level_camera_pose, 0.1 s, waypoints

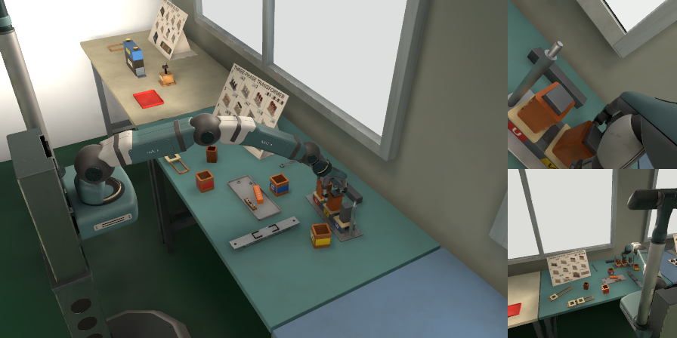R 285 1051 1281, 6 99 -13, 92 0 39, 34, tips 15 13 124, 15 81 125, 6 44 73. Base. Camera 1994, 0 59 81, 100 1 0
R571763570506599487592500539034t500500500i500500500m500500500 B500500500

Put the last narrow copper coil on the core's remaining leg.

R570757571505599487592500538035t500499500i500501500 B501500500
